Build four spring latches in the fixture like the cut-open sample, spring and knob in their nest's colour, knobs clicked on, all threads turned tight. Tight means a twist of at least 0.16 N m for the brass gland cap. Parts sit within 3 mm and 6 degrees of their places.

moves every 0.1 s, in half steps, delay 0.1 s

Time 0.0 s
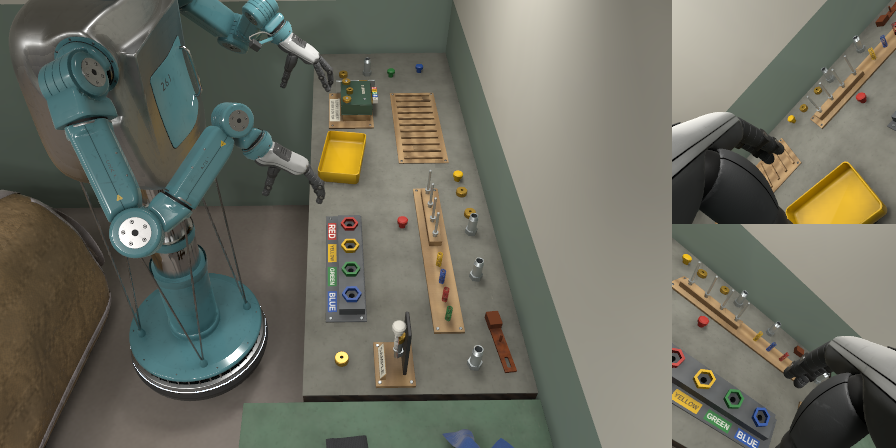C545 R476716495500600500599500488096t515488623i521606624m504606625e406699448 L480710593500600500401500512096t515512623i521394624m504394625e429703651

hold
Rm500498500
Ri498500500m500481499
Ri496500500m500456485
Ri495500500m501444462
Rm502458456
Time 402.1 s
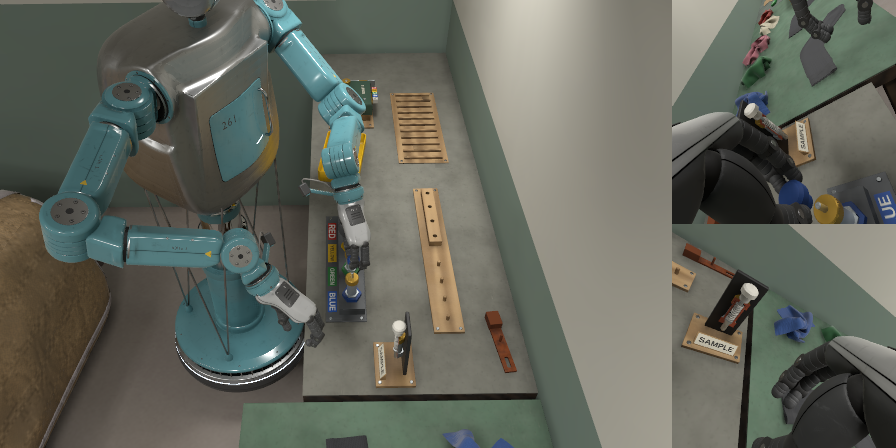C545 R480742422500600500587500450040t515519624i524574625m506574625e388676430 L508745472500600500461500592019t515473624i524440626m507438625e503710566

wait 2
L500502500
L498506500e504498502
L496510498498500502500e508496503
L498512498e508496503
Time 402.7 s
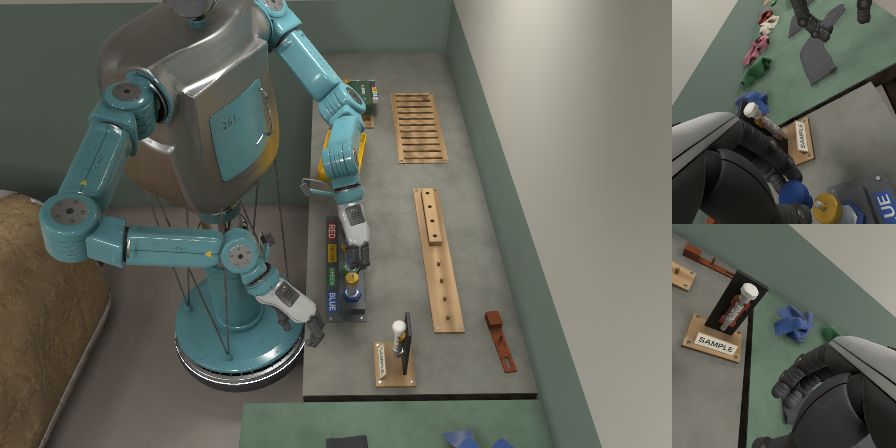C545 R480742422500600500587500450040t515519624i524574625m506574625e388676430 L508746472500600500461500592019t515473624i524440626m507438625e503710567

L498512498498500502500e506496504
L498510498e506496504
L500510500e506494504
L500512500e506494504
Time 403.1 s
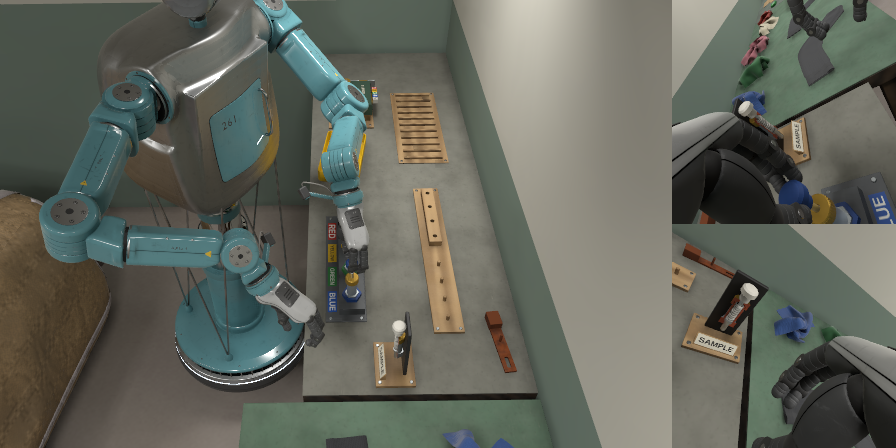C545 R481742422500600500587500450040t515519624i524574625m506574625e388676430 L507748472499600499461500592019t515473624i524440626m507438625e505709567

L500512500e506494504
L500512500e506494502
L500512500e506494502
L500516502e504494502
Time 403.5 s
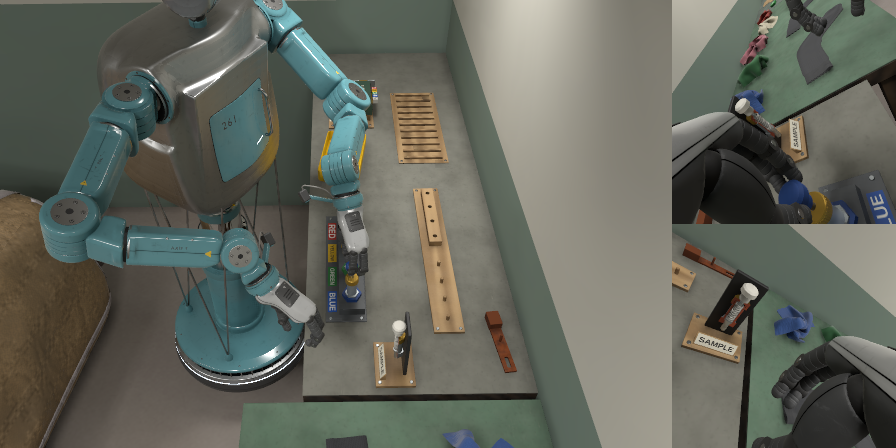C545 R480742422500600500587500450040t515519624i524574625m506574625e388676430 L507750472499600499461501592019t515473624i524440626m507438625e506707568

L500494500e498502500
hold
hold
hold
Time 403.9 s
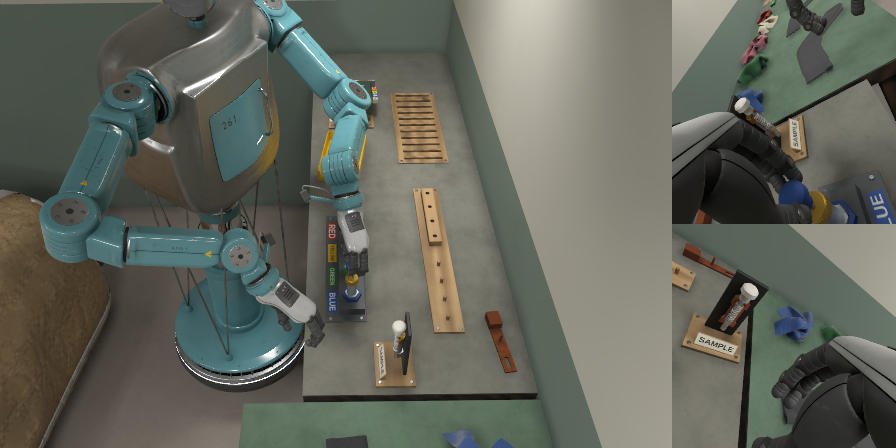C545 R480742422500600500587500450040t515519624i524574625m506574625e388676430 L507750472498600499461501592019t515473624i524440626m507438625e506707568

hold
hold
L500502500i496518492m499514494
L500506500e504496502
L500510500e506494502
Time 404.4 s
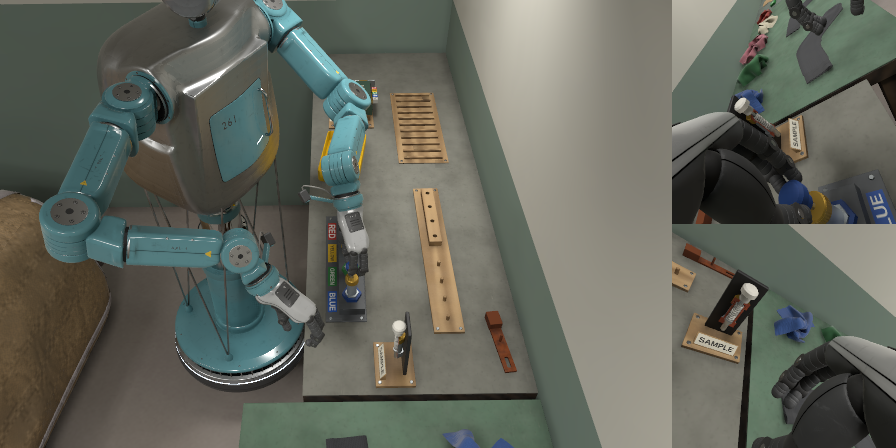C545 R480742422500600500587500450040t515519624i524574625m506574625e388676430 L507751472499600499461501592019t515473624i523439626m506438625e506707568

L500510500e506492504
L500510500498500502500e504494502
Le504498502
hold
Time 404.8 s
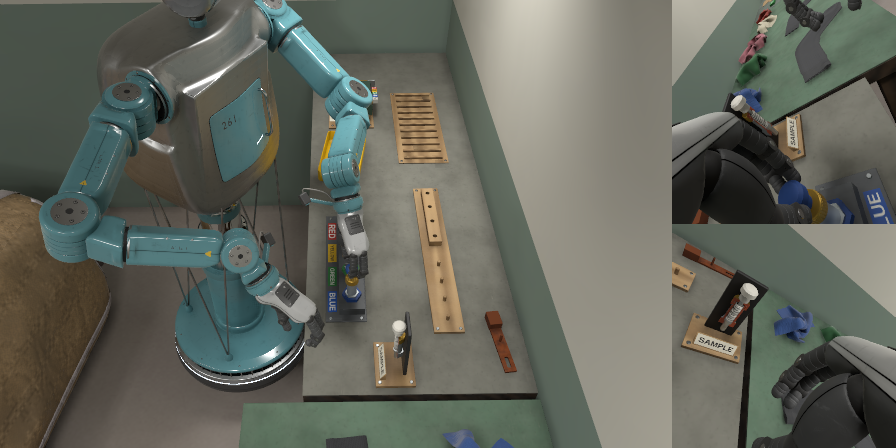C545 R480742422500600500587500450040t515519624i524574625m506574625e388676430 L507753472498600498461501592019t515473624i522439626m506438625e507706568

hold
Lt503469488i498519493
Lt503465485i498521492m500516493
L500506500t504459481i497524490m499519491
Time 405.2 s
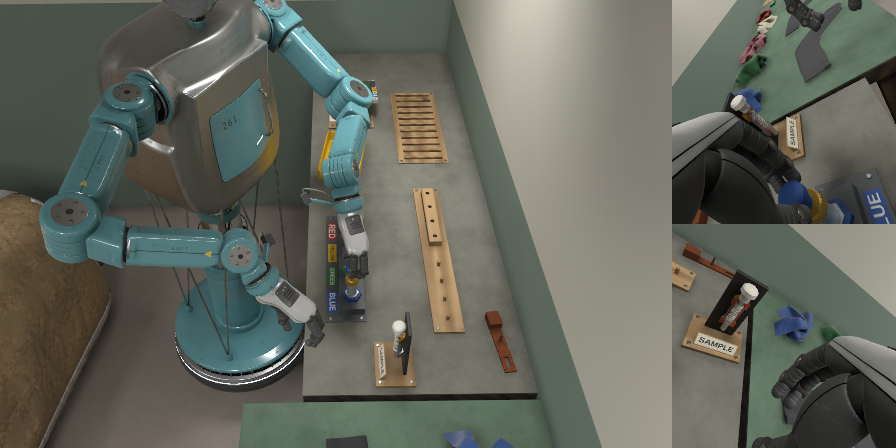C545 R481742422500600500587500450040t515519624i524574625m506574625e388676430 L507753472498600498461501592019t515473624i523439626m506438625e508706568

L500514500t505459479i496524489m499520490e502496498
L500520500t507459479e504492498
L502526502502500500500m499521490e502496498
L502530504
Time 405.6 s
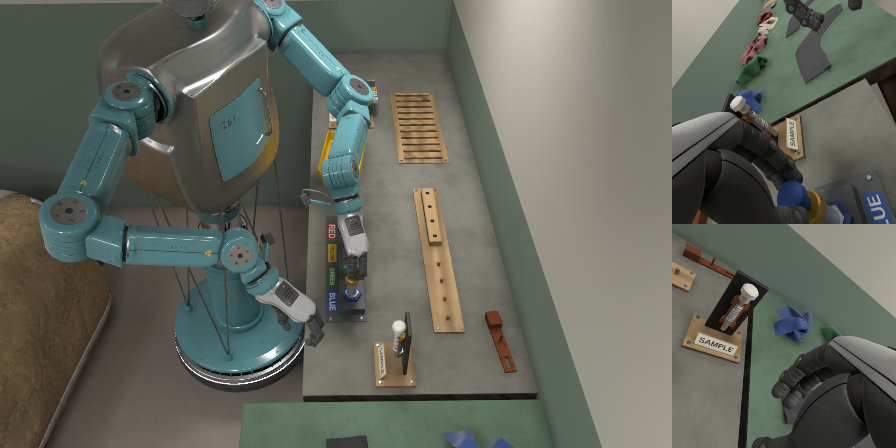C545 R480742423500600500587500450040t515519624i524574625m506574625e388676430 L507753471498600497462502592019t512473623i524441625m508437625e508705568

L502534504e500500500
hold
hold
hold
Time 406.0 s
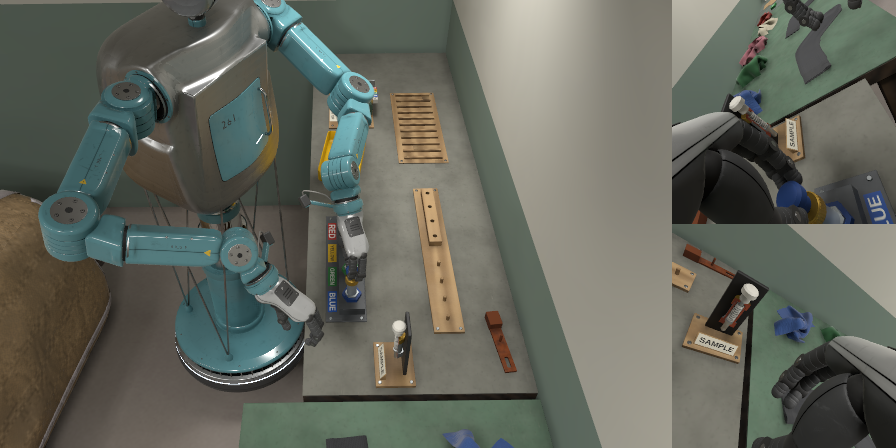C545 R480742423500600500587500450040t515519624i524574625m506574625e388676430 L507754471498600497462502592019t512473623i523442625m510438625e509703567

hold
L502520506
L502510506e506492502
L502500504e512482501
L500492504e512480499
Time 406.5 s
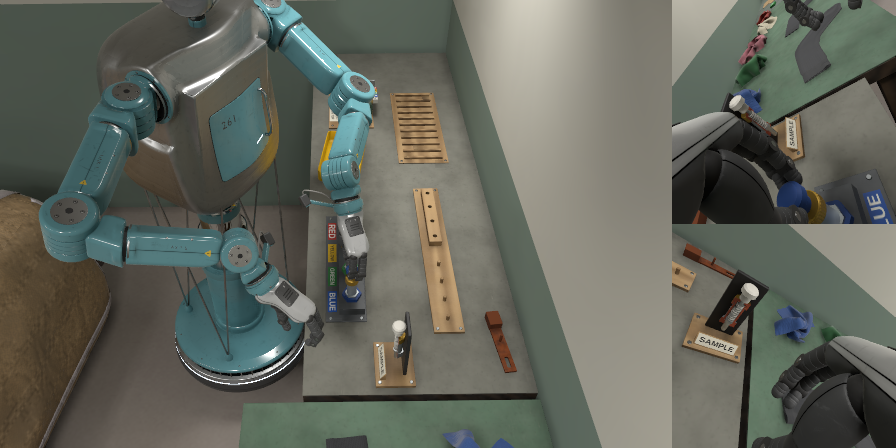C545 R480742422500600500587500450040t515519624i524574625m506574625e388676430 L507753471498600498462501592019t512473623i523442625m510438625e510702567

L500488502
L498488500
hold
hold
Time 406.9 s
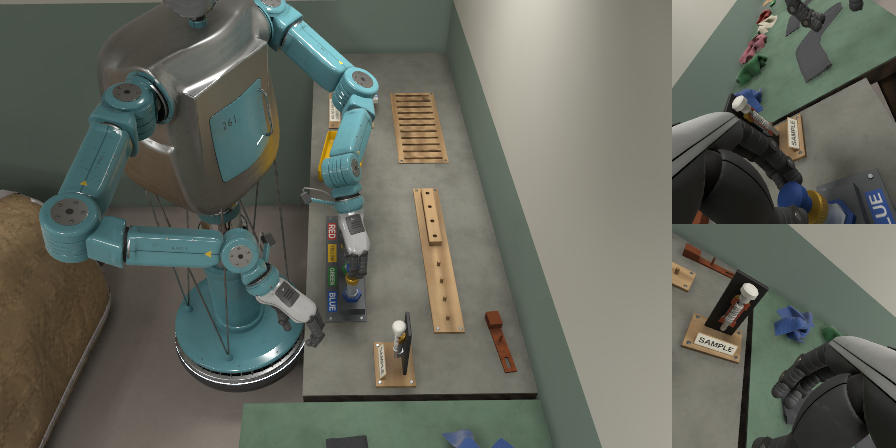C545 R481742422500600500587500450040t515519624i524574625m506574625e388676430 L507752472498600498462501592019t512473623i523442625m510438625e511700567

hold
L500502500500498500500t504477493i498511496m497511495
L500506500500496500500t501500500i500501500m500501500
Lt500501500i500499500m500499500
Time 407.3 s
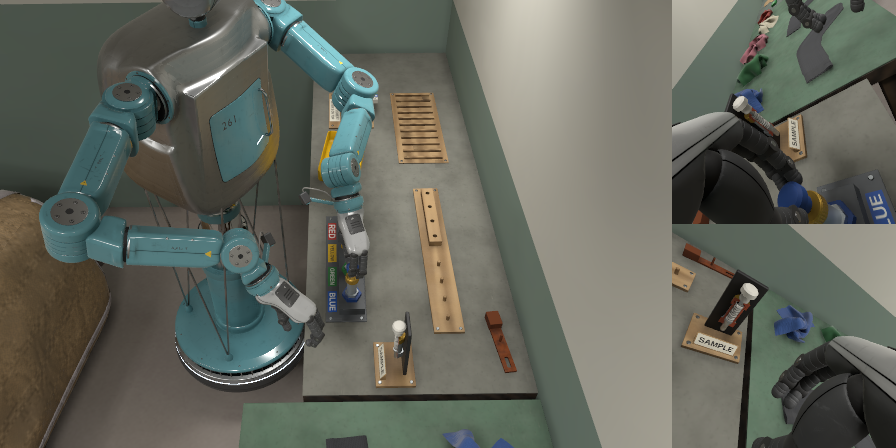C545 R481742422500600500587500450040t515519624i524574625m506574625e388676430 L507752472498600498461501592020t512474623i524441625m509437625e511700567

Lt500501500i500498500m501498500
L500500502t500501500i499498500m501498500
L500498502t500501500i499497500m501498500
L500478502t501506500i500489500m500491500
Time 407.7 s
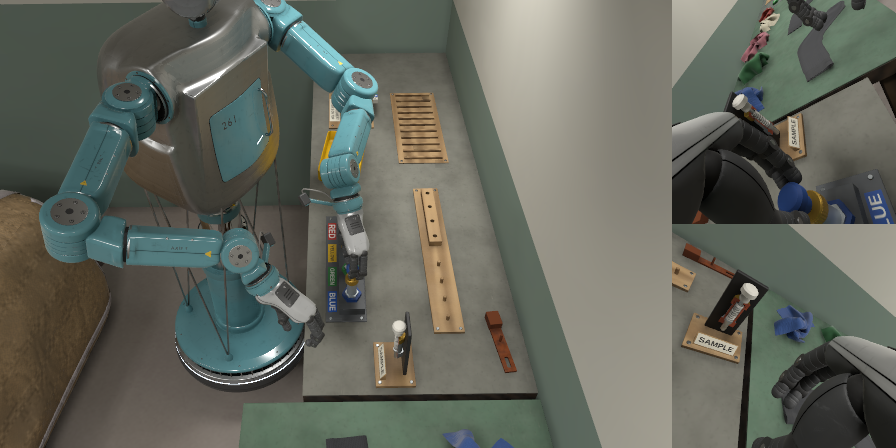C545 R480742422500600500587500450040t515519624i524574625m506574625e388676430 L507752472498600498460501592025t512477624i523439626m510435626e511700567

L504458506500498500500t502507500i500484499m499489499
L518450531502494500500t503504500i500488499m498493499
L535456561502490500500t502500501i500495500m497498500
L549468586500486500500e548490576
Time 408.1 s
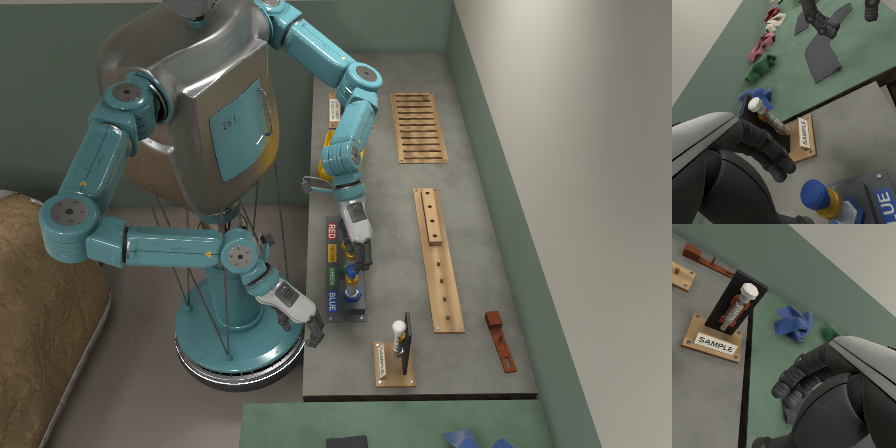C545 R480742422500600500587500450040t515519624i524574625m506574625e388676430 L510744476498600499457501590043t514482624i523424625m509425625e514697569

L558482598500484500500i500501500e547494589
L560492600502482500500m499500500e539496593
L558500602502482500500t501500500e531500594
L558500602502482500500e524498596
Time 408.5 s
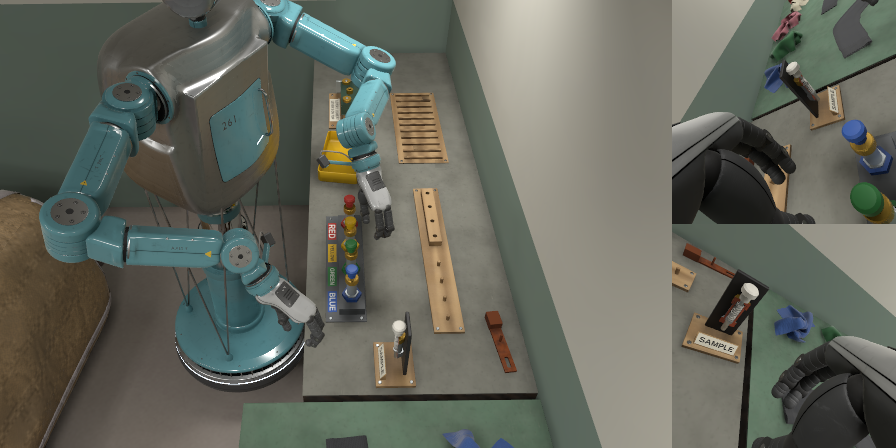C545 R481742422500600500587500450040t515519624i524574625m506574625e388676430 L521741496499600498447501585041t514481625i523425625m507426625e523696587

L558502602502482500500e516496597
L560502602502482502500e510494596
L560504602502484500500e506492596
L560502602502484500500e499488594
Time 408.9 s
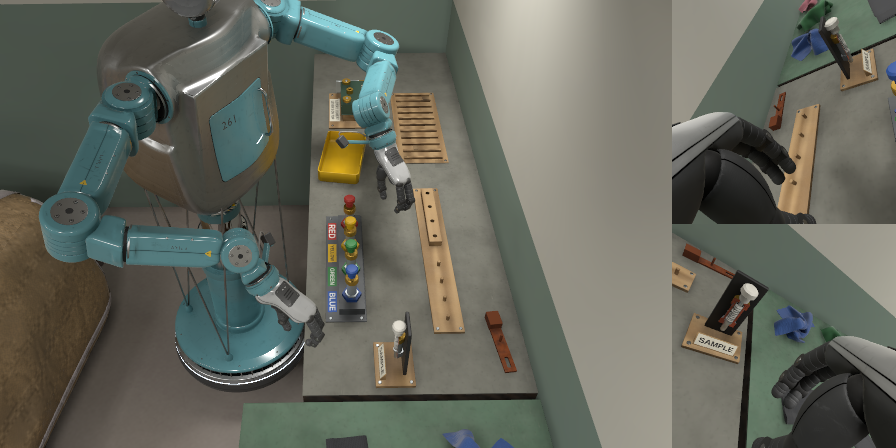C545 R480742422500600500587500450040t515519624i524574625m506574625e388676430 L534741517499600499436500577041t515481625i523425625m506426625e527696607

L558502602502482500500e493484593
L558500602502482500500
L558502602502482500500
L560502602500482500500
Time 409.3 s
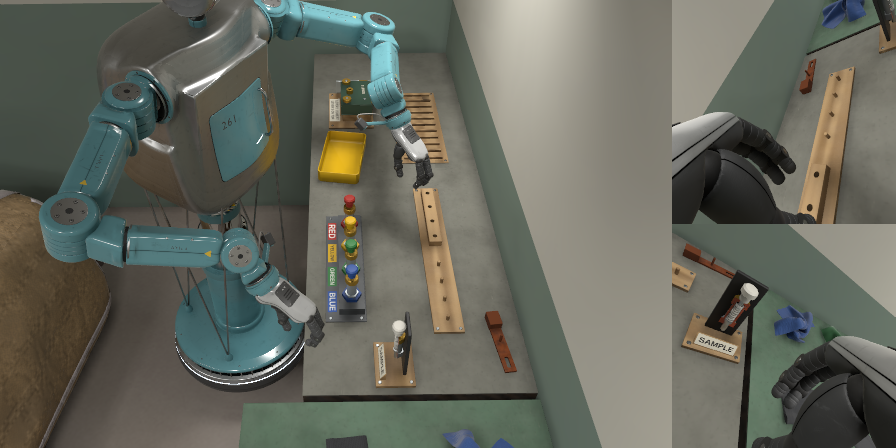C545 R480742422500600500587500450040t515519624i524574625m506574625e388676430 L546741538500600499428500569041t515481625i523425625m506426625e526693627

L560502602500482500500
L560500602502484500500
L558502600502484500500
L558502598502482500500
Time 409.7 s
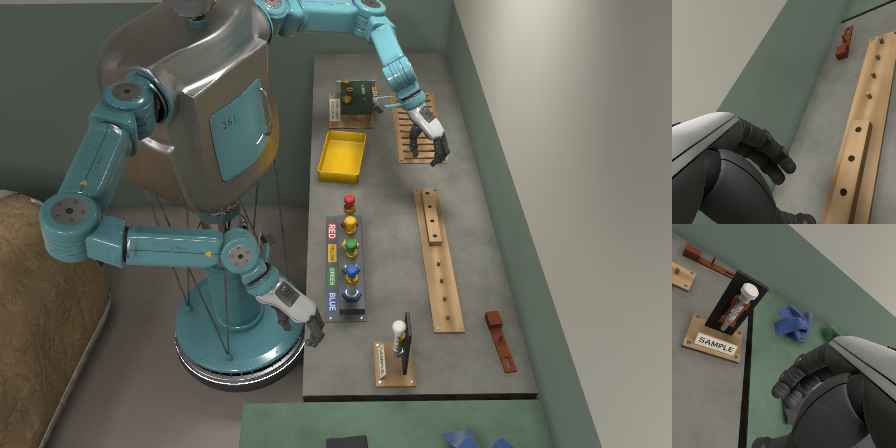C545 R480742422500600500587500450040t515519624i524574625m506574625e388676430 L558741559500600500420500560041t515481625i523425625m506426625e521689643

L553502592500484500500e476472550
L542500575500488498500
L530500552500490498500
L516500527
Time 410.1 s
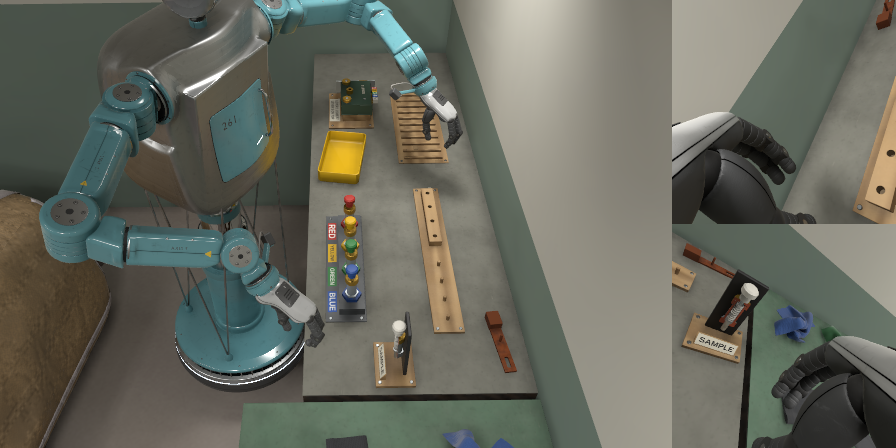C545 R481742422500600500587500450040t515519624i524574625m506574625e388676430 L568742577500600500414500551041t515481625i523425625m506426625e516684654

hold
hold
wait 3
L500500498
hold
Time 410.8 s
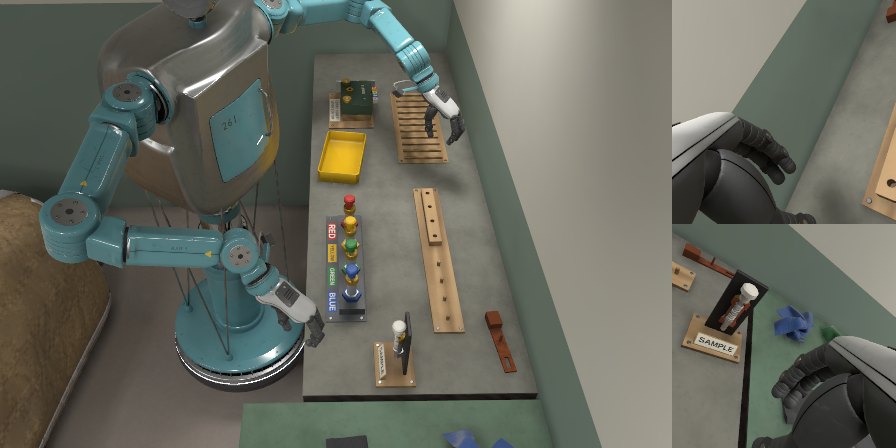C545 R480742422500600500587500450040t515519624i524574625m506574625e388676430 L570742579500600500413500549041t515481625i523425625m506426625e515683655

hold
hold
hold
hold
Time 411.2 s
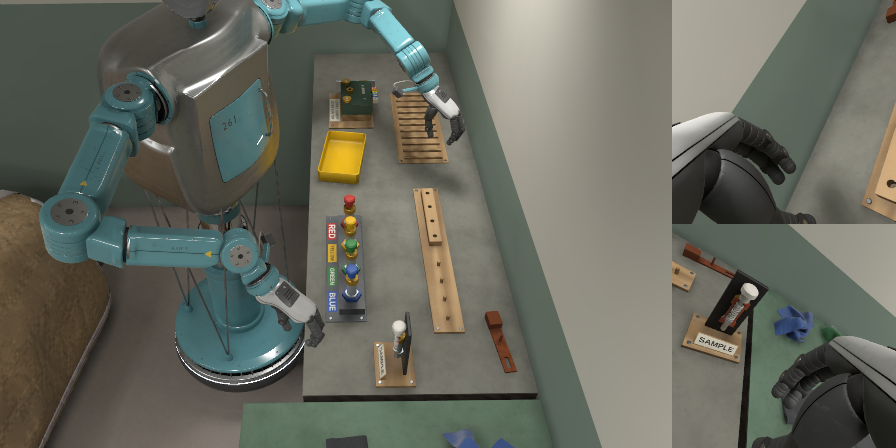C545 R481742422500600500587500450040t515519624i524574625m506574625e388676430 L570742579500600500413500549041t515481625i523425625m506426625e515683655

hold
hold
hold
hold
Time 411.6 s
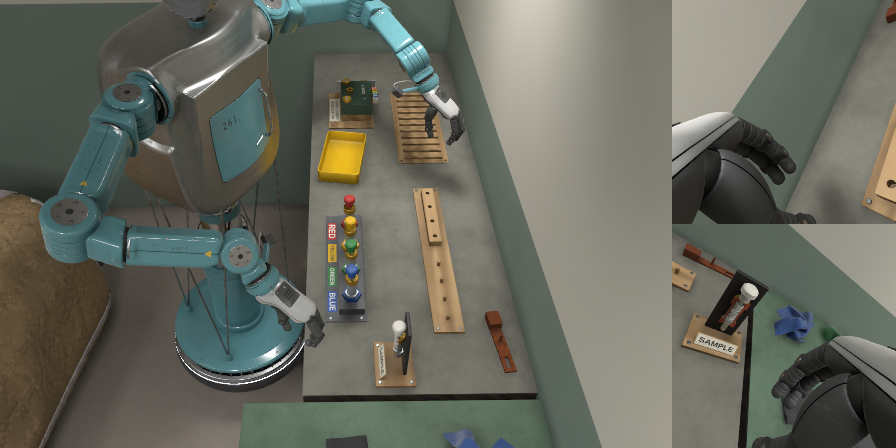C545 R481742422500600500587500450040t515519624i524574625m506574625e388676430 L570742579500600500413500549041t515481625i523425625m506426625e515683655

done
